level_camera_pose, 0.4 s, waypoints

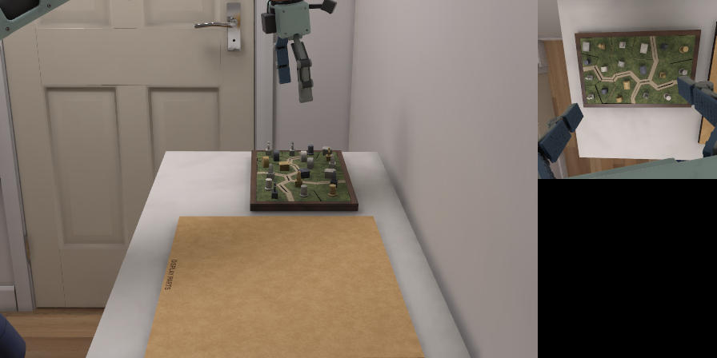R 55 363 1441, 11 99 4, 25 2 -97, 138. Base. Camera 553, 0 36 93, 100 -1 0
R514591610511599504525502403138 B500500500

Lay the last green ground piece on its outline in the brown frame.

R514590610511599505527502404138
